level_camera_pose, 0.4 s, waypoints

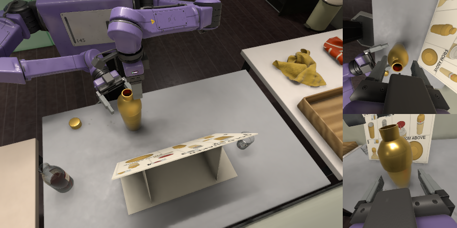R -151 638 478, 62 32 -71, -75 0 -66, 94. L -92 513 451, 0 100 0, 29 0 -96, 66. Base. Camera 738, 4 83 56, 100 -4 0
R462659369562532429425500434094 L477628363500600500529500404066 B500500500

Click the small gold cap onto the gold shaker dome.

R445662370548564439420503440064 L503623369500600501530501404066
